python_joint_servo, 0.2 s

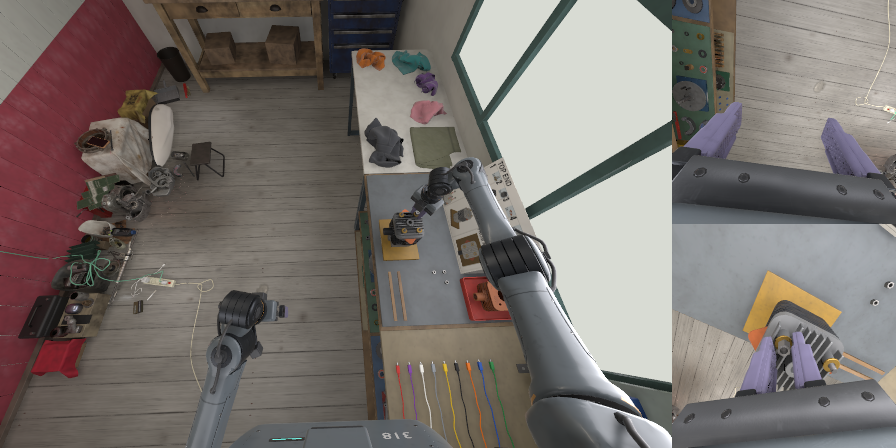R joints 54 21 -35 29 -72 -48 -55, 603 -331 227, 0 0 -100, -78 -62 0, 22. L joints -29 7 -11 135 1 -105 12, 251 200 288, 0 0 -100, 0 100 0, 94. Torso joints 778. Base. Head -2 66. Camera 219 -2 1008, 40 -1 -92, -3 -100 0
right.servo_j([0.944, 0.368, -0.615, 0.509, -1.248, -0.830, -0.967])
right.gripper.move(0.022)
left.servo_j([-0.506, 0.120, -0.199, 2.360, 0.026, -1.840, 0.207])
left.gripper.move(0.094)
torso.move(0.778)
base.move(0.000, 0.000, 0.000)
head.move(-0.027, 1.156)

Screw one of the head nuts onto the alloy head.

right.servo_j([0.979, 0.375, -0.733, 0.494, -1.258, -0.732, -1.386])
